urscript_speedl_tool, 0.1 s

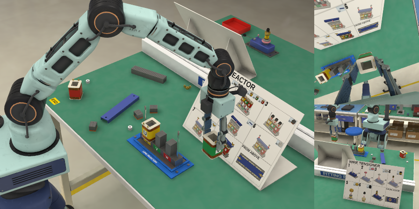R 184 960 1083, 1 100 0, 54 -1 -84, 55. Base. Camera 1165, 0 61 80, 100 0 0

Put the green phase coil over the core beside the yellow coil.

speedl(in_tool([-0.095, -0.202, -0.129, 0.02, -0.03, 1.71]), a=5)
rq_move(178)
set_base([0.000, 0.000, 0.00])
